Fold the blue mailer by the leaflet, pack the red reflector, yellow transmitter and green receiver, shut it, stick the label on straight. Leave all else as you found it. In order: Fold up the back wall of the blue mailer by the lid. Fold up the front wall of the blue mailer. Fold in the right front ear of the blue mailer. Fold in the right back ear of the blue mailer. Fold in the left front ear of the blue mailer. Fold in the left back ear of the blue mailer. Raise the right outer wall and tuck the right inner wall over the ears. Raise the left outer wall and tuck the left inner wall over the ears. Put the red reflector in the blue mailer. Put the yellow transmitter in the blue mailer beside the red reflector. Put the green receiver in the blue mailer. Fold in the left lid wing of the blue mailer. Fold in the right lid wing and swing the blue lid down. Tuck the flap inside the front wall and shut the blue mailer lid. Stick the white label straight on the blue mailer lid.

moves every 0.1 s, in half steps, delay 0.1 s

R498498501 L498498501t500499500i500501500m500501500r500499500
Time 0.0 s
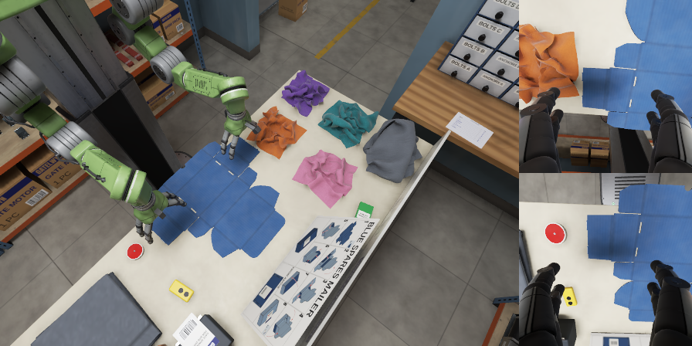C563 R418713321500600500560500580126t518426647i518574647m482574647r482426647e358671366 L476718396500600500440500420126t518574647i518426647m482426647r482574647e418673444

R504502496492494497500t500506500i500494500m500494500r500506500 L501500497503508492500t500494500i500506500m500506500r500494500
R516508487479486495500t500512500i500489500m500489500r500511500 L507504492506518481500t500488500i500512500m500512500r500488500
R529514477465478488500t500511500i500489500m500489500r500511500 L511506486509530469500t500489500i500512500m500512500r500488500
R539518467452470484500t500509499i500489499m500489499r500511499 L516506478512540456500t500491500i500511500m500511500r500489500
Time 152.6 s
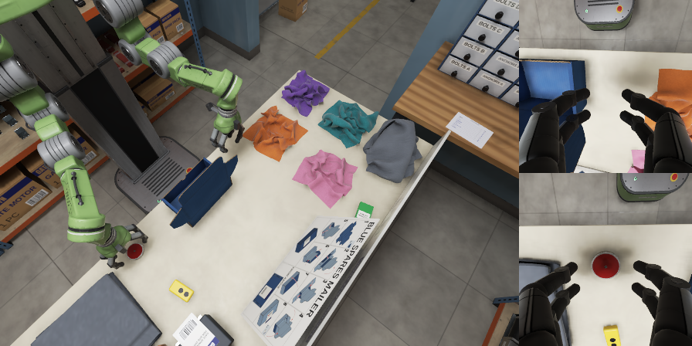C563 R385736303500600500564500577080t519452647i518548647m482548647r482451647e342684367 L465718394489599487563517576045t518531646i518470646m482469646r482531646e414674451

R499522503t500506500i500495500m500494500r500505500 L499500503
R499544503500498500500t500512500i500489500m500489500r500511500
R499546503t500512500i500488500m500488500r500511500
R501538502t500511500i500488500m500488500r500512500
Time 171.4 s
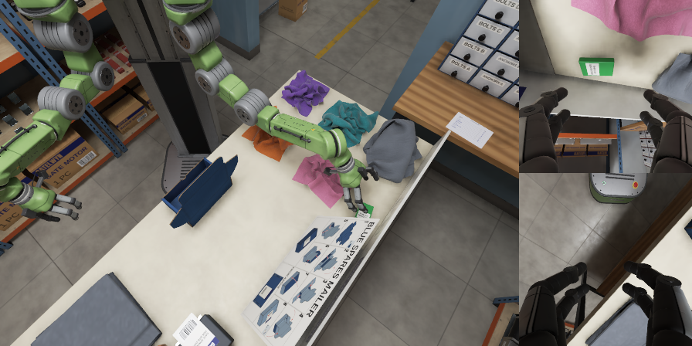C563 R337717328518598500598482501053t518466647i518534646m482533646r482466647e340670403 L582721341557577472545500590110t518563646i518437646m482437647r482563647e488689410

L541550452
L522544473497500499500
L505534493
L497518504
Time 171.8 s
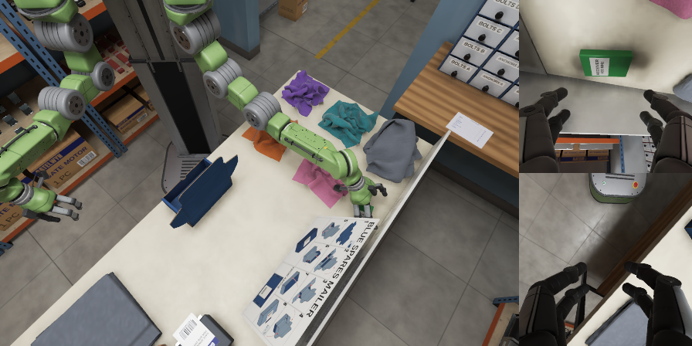C563 R337717328518598500598482501053t518466647i518534646m482533646r482466647e340670403 L590732333557577472544500590110t518563646i518437646m482437647r482563647e496683402

hold
hold
hold
L496520502t500496500i500503500m500503500r500497500
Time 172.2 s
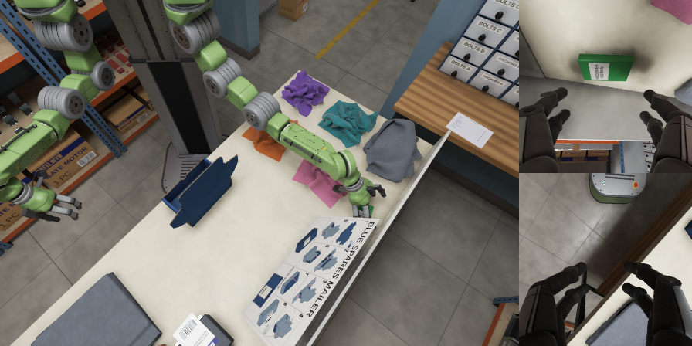C563 R337717328518598500598482501053t518466647i518534646m482533646r482466647e340670403 L590733333558577472544500590110t518563646i518437646m482437647r482563647e496684402

L496542502t500490500i500509500m500508500r500492500
L496544502t500487500i500513500m500512500r500488500
L498534501t500491500i500513500m500512500r500488500
L497524504t500495500i500513500m500512500r500488500
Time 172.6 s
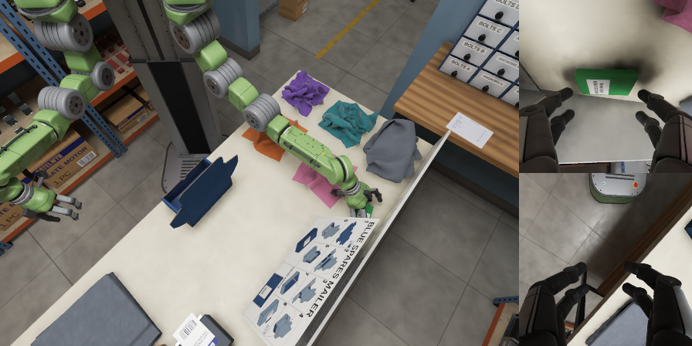C563 R337717328518598500598482501053t518466647i518534646m482533646r482466647e340670403 L590742333558577472544500590089t518552647i518447646m482446647r482554647e496686402

L497510504t500497500i500506500m500512500r500488500
Lt500496500i500505500m500505500r500495500
L497502504t500493500i500505500m500505500r500495500
Lt500499500i500502500m500501500r500499500
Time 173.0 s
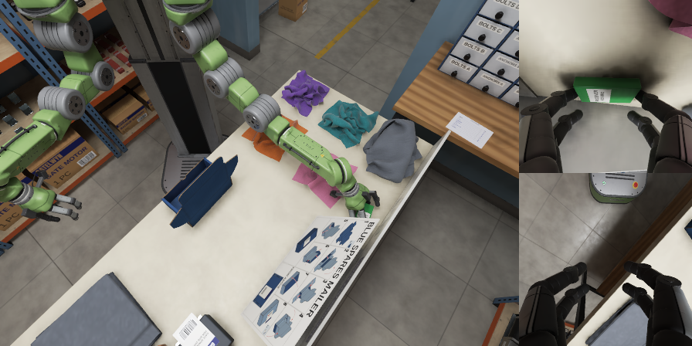C563 R337717328518598500598482501053t518466647i518534646m482533646r482466647e340670403 L590744333558576471544500590078t518548647i518454646m482457647r482543647e496687402

Lt500498500i500510500m500509499r500491499
Lt500493500i500519499m500517498r500483498
Lt500488500i500524498m500521497r500479497
L499498503
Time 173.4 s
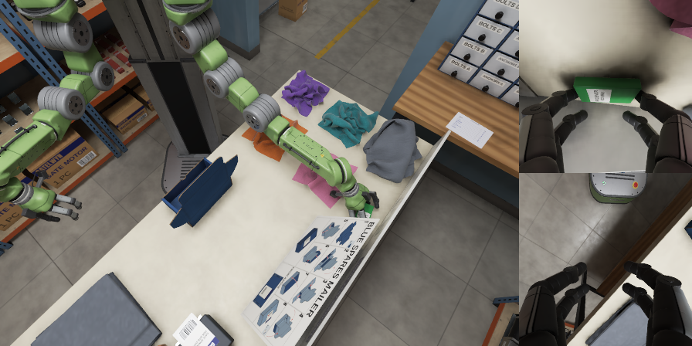C563 R337717328518598500598482501053t518466647i518534646m482533646r482466647e340670403 L590744333558576471544501590076t518548647i518456646m482468645r482532645e496687402

L499484503t500483499i500525497m500512498r500488498
L497462504t500486499i500519498m500501500r500499500
L492430506t500489499i500515498m500495501r500505501
L481408516t500491499i500512499m500491502r500509502
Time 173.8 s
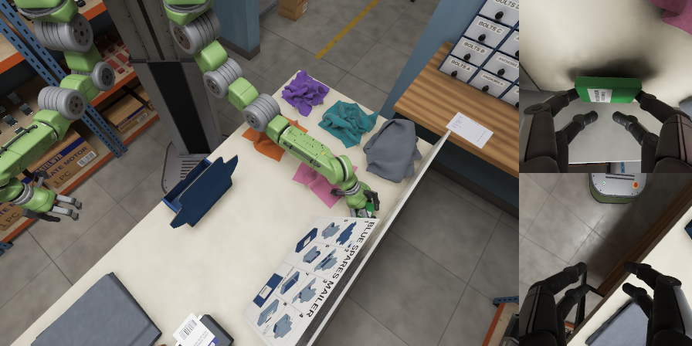C563 R337717328518598500598483501053t518466647i518534646m482533646r482466647e340670403 L590739333558577472544500590075t518547647i518457647m482480644r482520644e496686402

L467404528t500493500i500511499m500491502r500509502
L457416535t500494500i500510499m500493501r500507501
L464438531i500509500m500495501r500505501
L475458522t500495500i500508500m500496501r500504501
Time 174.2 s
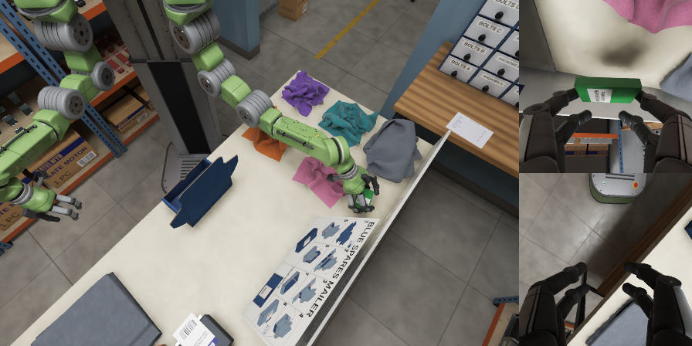C563 R337717328518598500598482501053t518466647i518534646m482533646r482466647e340670403 L582720339558576471544500590076t518548646i518456647m482471646r482529646e490687407

L488478511
L496492504t500492500i500511499m500501500r500499500
Lt500491500i500513499m500504499r500496499
Lt500490500i500514499m500505499r500495499
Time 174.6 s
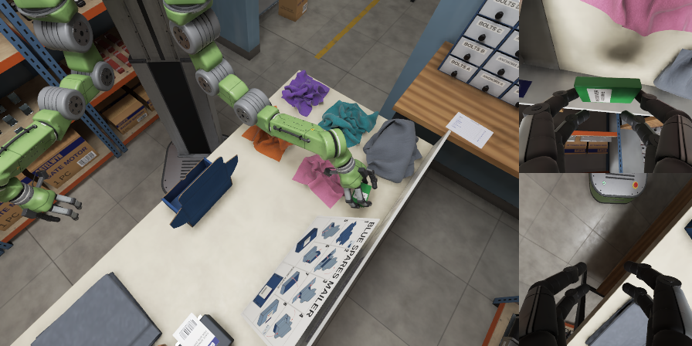C563 R337717328518598500598482501053t518466647i518534646m482533646r482466647e340670403 L580717341558577472544500590076t518548646i518456647m482469646r482531646e488687409

Lt500491500i500513499m500503499r500497499
Lt500493500i500512499m500499500r500501500 B500497505
Lt500494500i500510499m500497500 B500491515
Li500509500m500496501r500504501 B500485526
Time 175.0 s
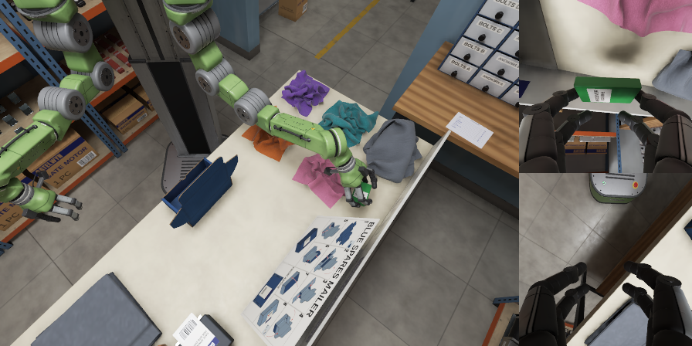C563 R338717327517598500598483502053t518466647i518534646m482533646r482466647e340670402 L581717343558577472543500590075t518547646i518456647m482472645r482528645e488687409

Lt500495500 B500479536
Lt500494500 B500474545
Lt500493500i500512499m500502500r500498500 B500469554
Lt500491500i500514499m500504499r500496499 B501465561
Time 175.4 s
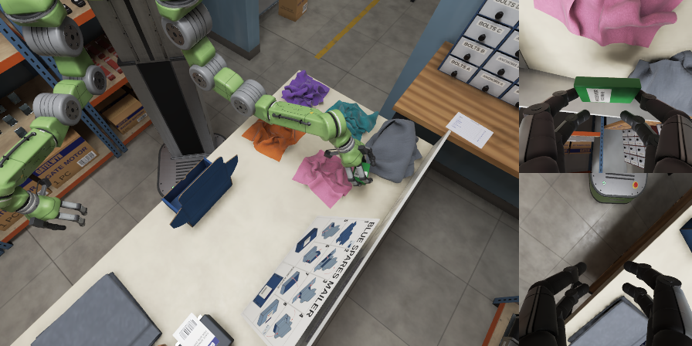C563 R345717321518598502597482514053t518466647i518534646m482533646r482466647e338670397 L584717365561577479532500595076t518547646i518456647m482468646r482531646e484687419

B501462567
Lt500492500 B501459572
Lt500493500i500512499m500499500r500501500 B502457576
Lt500494500i500510499m500497501r500503501 B502455578
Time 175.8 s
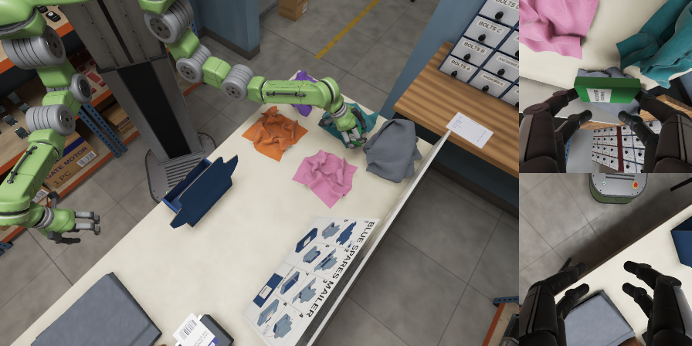C563 R359717312517598506592482534053t518466647i518534646m482533646r482466647e337670385 L584717405564577493511500599075t518547647i518456647m482472645r482528645e476687436

Lt500495500i500509499m500496501r500504501 B502455579
Lr500504501 B502456578
Lr500502500 B502457576
Lt500493500i500511500m500501500r500499500 B501459572
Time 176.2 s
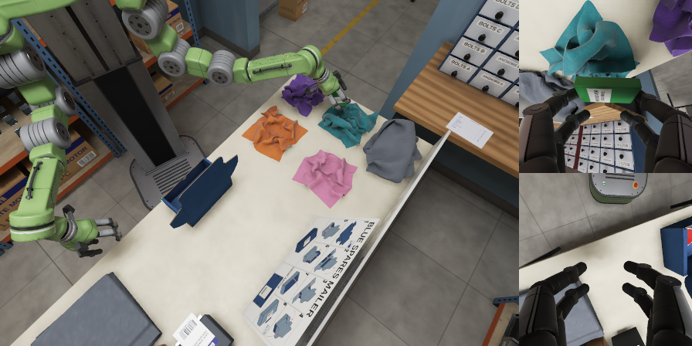C563 R377717305515598509582482555053t518466647i518534646m482533646r482466647e338670371 L573717450564577508487500599076t518548647i518456647m482469646r482532646e461687454

Lt500492500i500513499m500503499r500496499 B501462567
Lt500491500i500514499m500505499r500495499 B501466560
Lm500503499 B500470553
Lt500492500i500512499m500501500r500499500 B500474545
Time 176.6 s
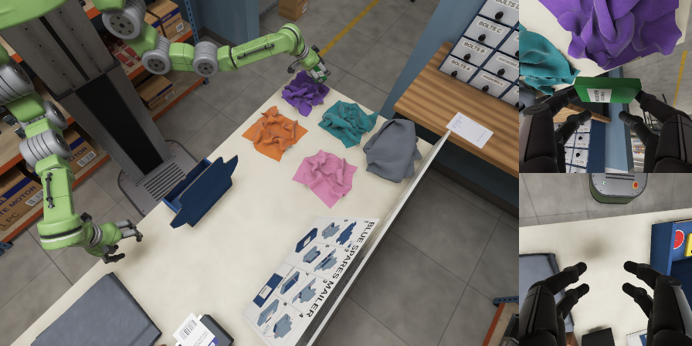C563 R393717303513598512569482570053t518466647i518534646m482533646r482466647e342670359 L556717483561577520468500595075t518547647i518456647m482472646r482528646e445687466

Lt500493500i500511499m500498500r500502500 B500480535
Lt500494500i500510500m500496501r500504501 B500486526
Lt500495500i500509500m500496501r500504501 B500492515
hold
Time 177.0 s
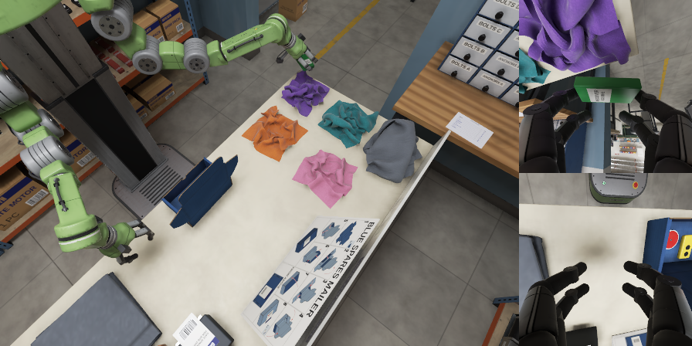C563 R401717303511598514562482576053t518466647i518534646m482533646r482466647e345670354 L546716499559576526459500591076t518547647i518456647m482470646r482530646e435687471

Lt500494500i500511499m500500499r500500499
Lt500492500i500513499m500503499r500497499
Lt500491500i500515499m500505499r500496499
hold
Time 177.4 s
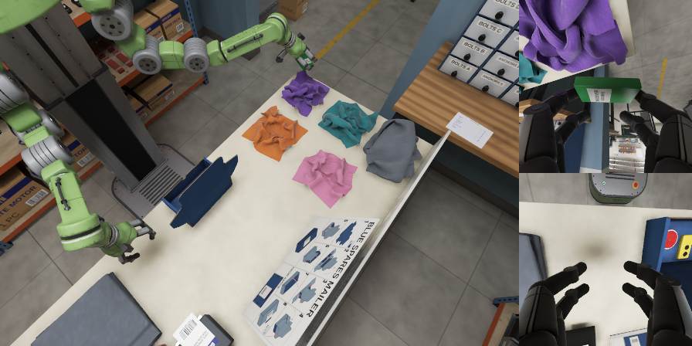C563 R401717304511598513562482577053t518466647i518534646m482533646r482466647e345670353 L546717499559577526459500591076t518547647i518456647m482470646r482530646e435687471

Li500513499m500502500
Lt500493500i500511499m500498500r500501500
Lt500494500i500510499m500496501r500503501
Li500509499m500496501r500504501
